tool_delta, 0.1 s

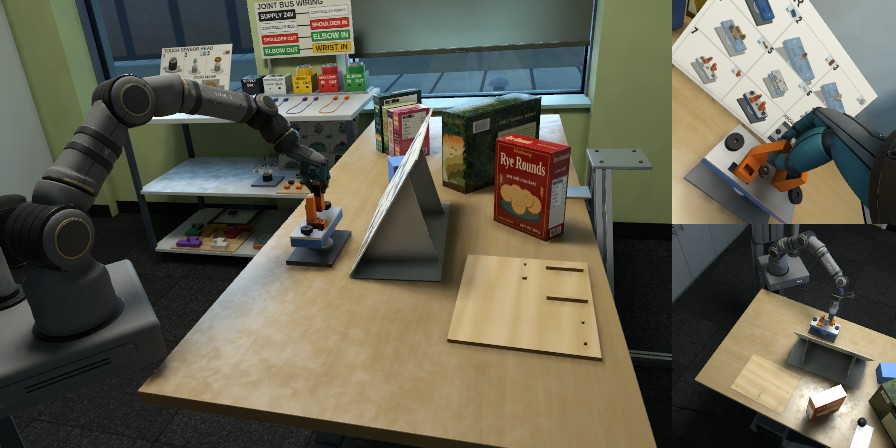R -84 439 1171, 2 100 1, 96 -1 -29, 5, tips 14 28 104, 14 52 106, 5 38 53. Base. Camera 586, -4 41 91, 100 9 0

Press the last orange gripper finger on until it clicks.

R500500501500500500495t501516494i502482493m500500500 B500500500
